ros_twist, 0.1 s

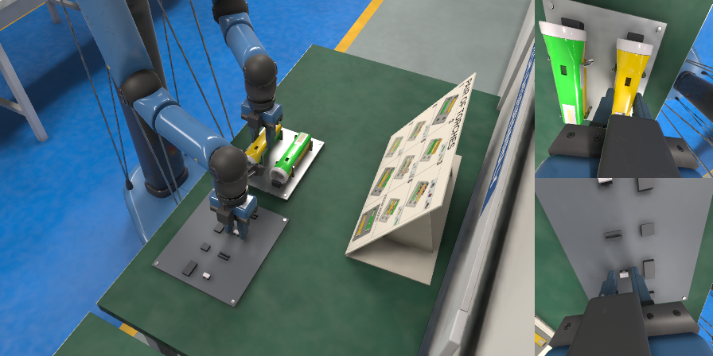R 509 -321 21, 0 0 -100, -99 -11 0, 27. L 409 -65 49, 0 0 -100, -100 -9 0, 35. Base. Camera 943 -802 940, -38 54 -75, 83 56 -2

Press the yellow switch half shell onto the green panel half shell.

right_twist: {linear: {x: 0.000, y: 0.000, z: 0.000}, angular: {x: 0.00, y: 0.00, z: 0.00}}
right_gripper: {position: 0.007}
left_twist: {linear: {x: 0.000, y: 0.000, z: 0.000}, angular: {x: 0.00, y: 0.00, z: 0.00}}
left_gripper: {position: 0.050}
cmd_vel: {linear: {x: 0.000, y: 0.000}, angular: {z: 0.00}}
